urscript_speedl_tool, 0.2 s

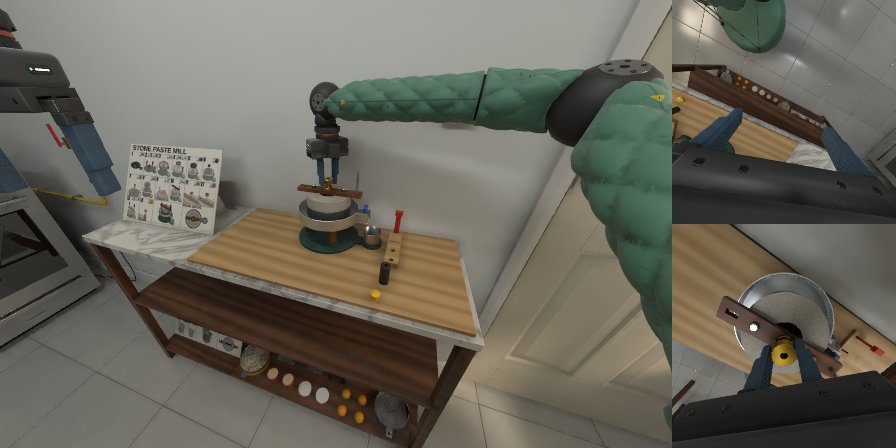R -23 233 649, 0 100 -1, 89 0 45, 31. L -322 91 247, 0 100 0, -100 0 6, 110. Camera 445, 0 51 86, 100 0 0

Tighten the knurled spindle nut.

speedl(in_tool([0.000, 0.000, 0.000, 0.02, -0.02, 0.01]), a=5) # right
rq_move(158) # right
speedl(in_tool([0.000, 0.000, 0.000, 0.00, 0.00, 0.00]), a=5) # left
rq_move(0) # left
